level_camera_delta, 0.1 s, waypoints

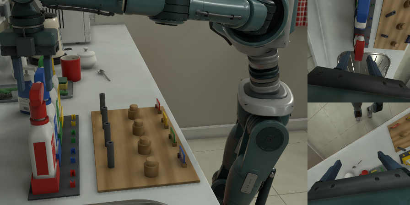R 6 251 1557, 0 100 0, -14 0 -99, 110. L -260 309 845, 0 100 0, 100 0 3, 49. Base. Camera 569, 0 38 92, 100 0 0

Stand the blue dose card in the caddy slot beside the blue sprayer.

R500500500 L528474510498512500513 B500500500
